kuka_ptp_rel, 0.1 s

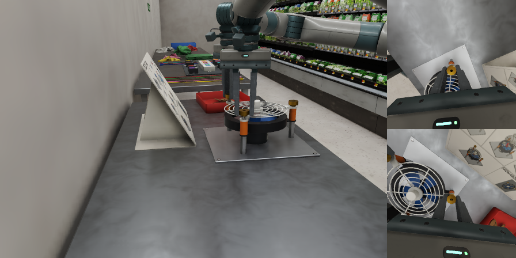R joints 98 21 -85 83 -84 98 -165, 666 -86 955, 0 0 -100, 74 -67 0, 27. L joints 122 25 -119 102 -64 72 160, 588 110 955, 0 0 -100, 100 9 0, 29. Torso joints 592. Camera 469 959 1189, 29 -90 -32, -96 -29 -3

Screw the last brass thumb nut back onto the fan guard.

R: PTP_REL {A1 -0.16, A2 0.09, A3 -0.07, A4 0.04, A5 -0.14, A6 -0.14, A7 -0.07}
R: GRIP(0.0)
L: PTP_REL {A1 -0.15, A2 0.02, A3 -0.10, A4 0.13, A5 -0.19, A6 -0.20, A7 0.10}
L: GRIP(18.8)
